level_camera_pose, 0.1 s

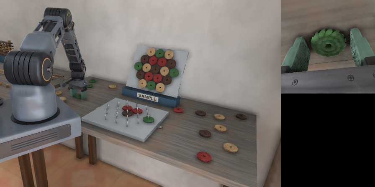R -343 507 1182, 0 100 0, -89 0 46, 68. Base. Camera 524, 2 37 93, 100 -6 0
R414627545500600500411500546068 B500500500

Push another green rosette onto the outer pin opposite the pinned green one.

R414627546500600500411500546028
